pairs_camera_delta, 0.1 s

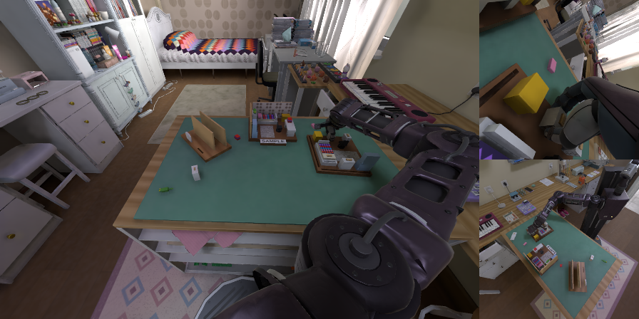R 391 -102 685, 34 67 66, 15 -73 67, 24, tips 12 21 104, 20 57 105, 4 57 104, -9 36 47, -18 35 43. Base. Head -38 46. Camera 470, -1 -69 -72

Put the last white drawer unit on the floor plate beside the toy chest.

position x=+0 y=+6 z=+5 rotation rx=-0.2 ry=+0.0 rz=+0.1 grip=-15 thumb thumb_x=+6 thumb_y=+38 thumb_z=-18 index index_x=-3 index_y=-22 index_z=-8 middle middle_x=+0 middle_y=-18 middle_z=-7 ring ring_x=+0 ring_y=+0 ring_z=-1 little little_x=+0 little_y=+0 little_z=+0 | base forward=+0 left=+0 turn_left=+0.0
